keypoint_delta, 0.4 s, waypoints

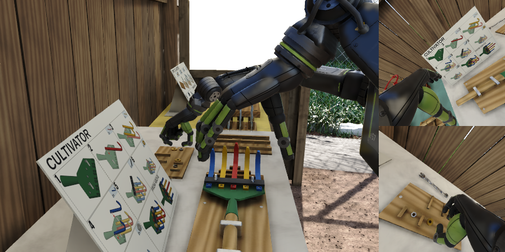R -43 398 1104, 0 100 -1, -97 0 25, 18, tips 17 24 106, 17 70 108, 6 43 75, -10 40 66, -21 39 60. L 81 179 479, 0 100 0, 99 0 -16, 96, tips 15 12 123, 21 -106 124, 4 -106 125, -13 -107 122, -28 -104 102. Base. Camera 451, 0 28 96, 100 1 0

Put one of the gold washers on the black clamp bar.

R499500495505499499496499501t500500500i500500500m500501500r500500499l501500500 L500500500500500500500500500
